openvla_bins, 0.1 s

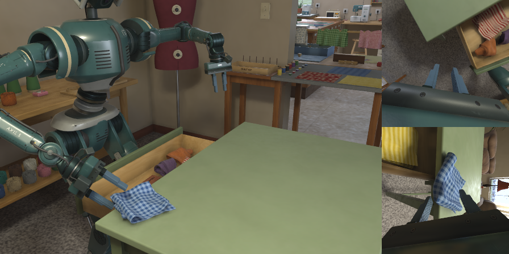R -207 192 1020, 82 55 12, 56 -75 -35, 66. L 129 -168 1611, 13 95 28, -95 20 -24, 31. Base. Camera 1362, -2 -94 -35

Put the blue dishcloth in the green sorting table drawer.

129 129 128 128 130 125 153 128 128 128 128 128 128 71 128 128 128
